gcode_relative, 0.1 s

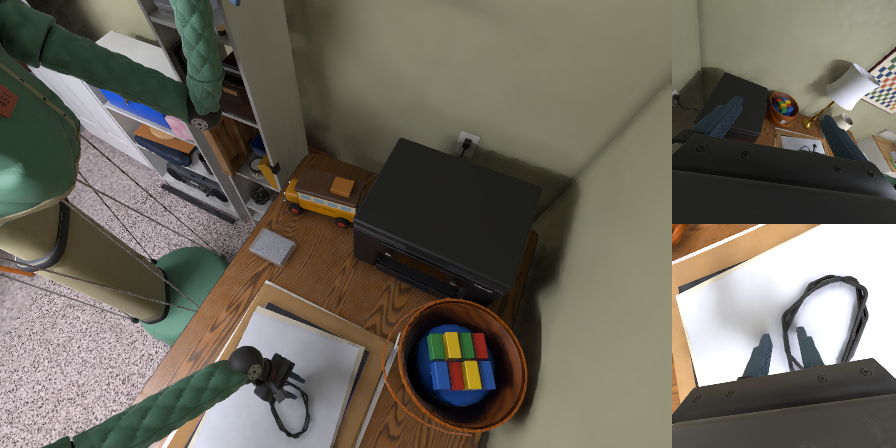R 536 -692 52, 41 -33 -85, -71 -70 -7, 35. L 715 -96 781, 54 -78 -32, -74 -62 25, 110. Camera 668 -797 1121, 11 47 -88, 96 -29 -4

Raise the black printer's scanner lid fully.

T1 G91 G1 X3.3 Y1.2 Z18.4 A-0.3 B-0.3 C1.0 S35.1
